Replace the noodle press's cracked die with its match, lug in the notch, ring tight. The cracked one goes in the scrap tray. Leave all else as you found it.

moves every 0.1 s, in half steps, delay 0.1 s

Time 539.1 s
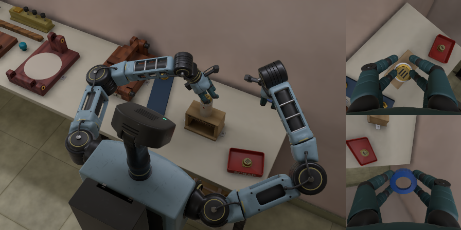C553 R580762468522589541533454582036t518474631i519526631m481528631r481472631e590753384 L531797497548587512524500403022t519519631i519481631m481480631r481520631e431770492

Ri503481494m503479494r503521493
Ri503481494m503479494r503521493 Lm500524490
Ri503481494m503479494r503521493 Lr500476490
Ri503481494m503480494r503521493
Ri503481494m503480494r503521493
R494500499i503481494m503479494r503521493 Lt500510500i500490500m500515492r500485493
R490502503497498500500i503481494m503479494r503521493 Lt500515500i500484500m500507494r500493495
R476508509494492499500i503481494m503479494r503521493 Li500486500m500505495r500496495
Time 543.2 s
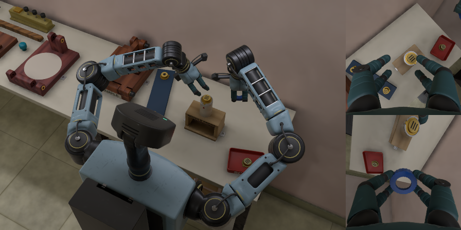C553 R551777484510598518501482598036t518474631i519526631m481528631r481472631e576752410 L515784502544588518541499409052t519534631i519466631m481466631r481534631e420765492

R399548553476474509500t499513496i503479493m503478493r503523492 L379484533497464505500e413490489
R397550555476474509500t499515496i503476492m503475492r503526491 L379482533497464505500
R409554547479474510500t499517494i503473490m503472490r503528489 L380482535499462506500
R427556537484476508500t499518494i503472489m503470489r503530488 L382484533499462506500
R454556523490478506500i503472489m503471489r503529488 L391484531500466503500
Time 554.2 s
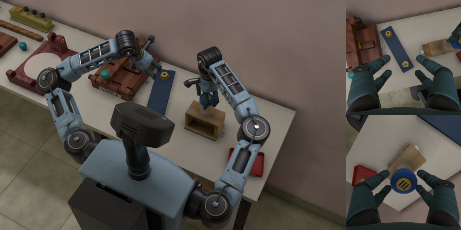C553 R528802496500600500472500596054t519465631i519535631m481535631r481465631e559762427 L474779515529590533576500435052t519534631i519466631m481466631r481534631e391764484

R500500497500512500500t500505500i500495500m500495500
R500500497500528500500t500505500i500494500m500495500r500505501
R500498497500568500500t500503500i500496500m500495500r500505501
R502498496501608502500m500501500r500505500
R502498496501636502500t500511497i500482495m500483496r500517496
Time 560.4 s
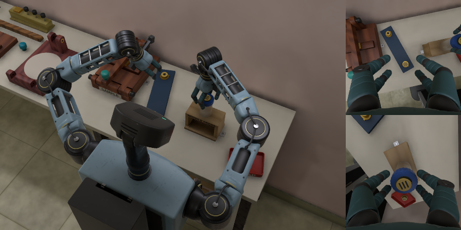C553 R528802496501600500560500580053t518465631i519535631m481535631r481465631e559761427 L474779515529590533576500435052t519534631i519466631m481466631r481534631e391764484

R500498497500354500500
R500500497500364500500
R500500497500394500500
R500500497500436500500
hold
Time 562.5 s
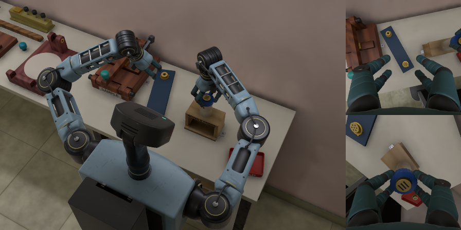C553 R528802497500600500598500519035t519475630i519527631m481528630r481473630e559761427 L474779515529590533576500435052t519534631i519466631m481466631r481534631e391764484

R499498493500650500500i500473490r500526491
R499498493500650500500t499514496m500473491e499490496
R499498493500650500500i500474491r500525491
R499498493502650499500m500474491
R498498491500650500500i500475491
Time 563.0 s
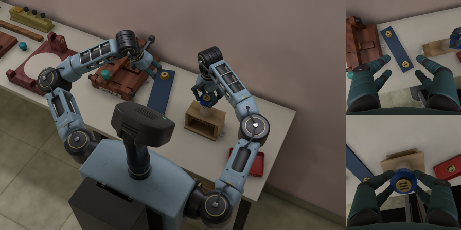C553 R528802497500600500560500420036t519475630i519527631m481528630r481473631e559759427 L474779515529590533576500435052t519534631i519466631m481466631r481534631e391764484

R496498493500650500500
R496498493500650500500
R496498493500650500500
R496498495500650500500
R496498495500650500500
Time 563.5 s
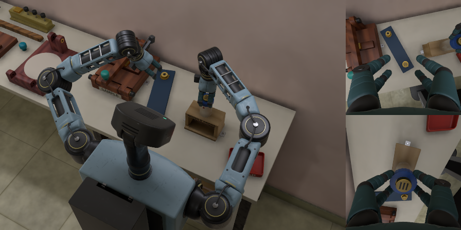C553 R528803496500600500454500411036t519474630i519527630m481528630r481472631e559758427 L474779515528590533576500435052t519534631i519466631m481466631r481534631e391764484

R496498495500652500500i500474491m500473491r500527491
R496498495500650500500
R497498497500650500500
R497498497500650500500
R497498497501650502500
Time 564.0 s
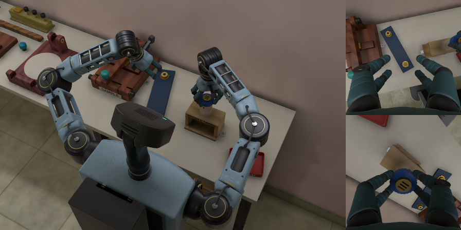C553 R528803496501600500400501502036t519474630i519526631m481528630r481472631e558757426 L474779515529590533576500435052t519534631i519466631m481466631r481534631e391764484

R497498497501642502500
R500498497501628502500i501476492m501474492r501526491
R500498497500588500500
R500498497500548500500i501478492m501475492
hold
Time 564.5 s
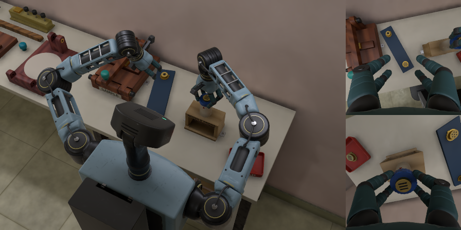C553 R527803496500600500430500571032t518475630i519524630m481529631r481471631e558755426 L473779515529590533576500435052t519534631i519466631m481466631r481534631e391764484

hold
R503498500500506500500t500512497i501482494m501475492r501525492
Rt500511497i501483494m501476492r501524492
Rm501477493r501523493
Rt500505499i500492498m500488497r500512497
Rt499500500i500501500m500500501r500501500
Rt500498500i500502500m500502500r500498500
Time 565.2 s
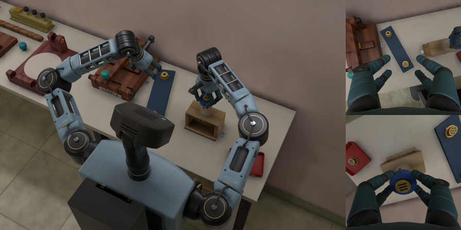C553 R527803496500600500432500573033t519474630i519524630m481530631r481470631e558755426 L473779515529590533576500435052t519534631i519466631m481466631r481534631e391764484

Rt500496500i500504500m500504500r500497500
Rt500489500i500513500m500510499r500490500
R503500497t500482501i500520500m500513500r500484500
Ri500517500m500509500r500489500
Rt500493500i500508500r500495500
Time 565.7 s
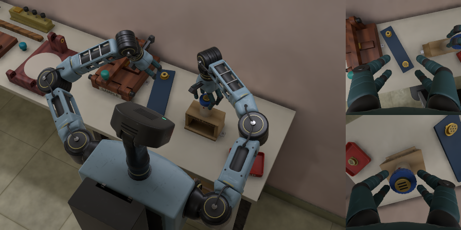C553 R528803496500600500433500574068t518457631i519542631m481542631r481457631e558755426 L474779515529590533576500435052t519534631i519466631m481466631r481534631e391764484

hold
Rt500501500i500499500r500501500
R500492497500498500500
R500480497500496500500
R502460493503488500500
R505440488504480499500
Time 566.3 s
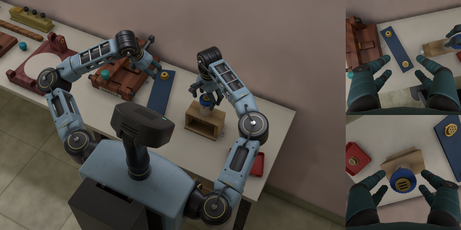C553 R528801496500600500432500573071t518456631i519543631m481543631r481457631e558754426 L474779515529590533576500435052t519534631i519466631m481466631r481534631e391764484

R514428473512466498500
R525426448523452494500
R537432425532442489500
R545438408538434484500
R547444406539434481500
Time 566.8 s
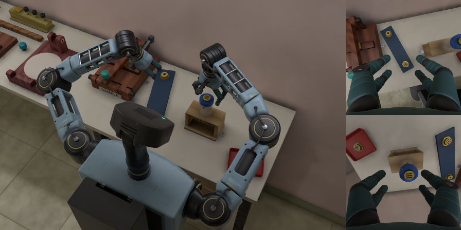C553 R532786488503599515413495549071t518456631i519543631m481543631r481457631e572748413 L474779515529590533576500435052t519534631i519466631m481466631r481534631e391764484

R542450413536440478500
R535462429527452480500
R525472448520466483500 L499500498
R514484467511478491500
hold
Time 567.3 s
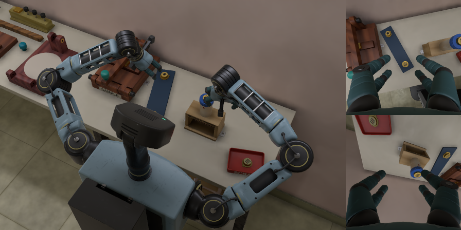C553 R540777473506592539401501512071t518456631i519543631m481543631r481457631e584748395 L474779515529590533576500435052t519534631i519466631m481466631r481534631e391764484

R502498493500496497500
R500500497
hold
hold
hold
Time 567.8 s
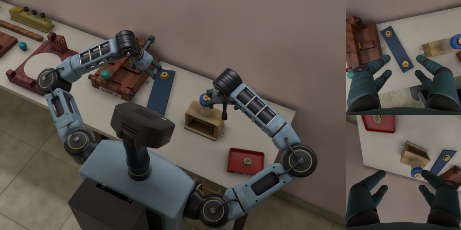C553 R541777472506591540400503509071t518456631i519543631m481543631r481457631e585748394 L474779515529590533576500435052t519534631i519466631m481466631r481534631e391764484

hold
hold
hold
hold
hold
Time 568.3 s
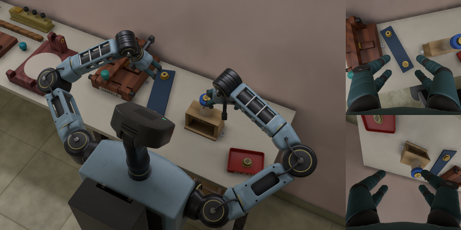C553 R541777472506591540400503509071t518456631i519543631m481543631r481457631e585748394 L474779515529590533576500435052t519534631i519466631m481466631r481534631e391764484

hold
hold
hold
hold
hold
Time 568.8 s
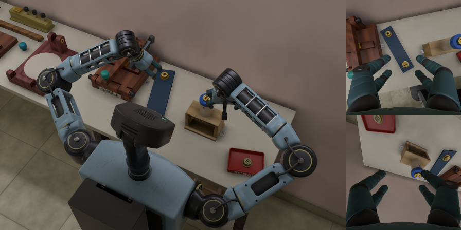C553 R541777472506591540400503509071t518456631i519543631m481543631r481457631e585748394 L474779515529590533576500435052t519534631i519466631m481466631r481534631e391764484

done
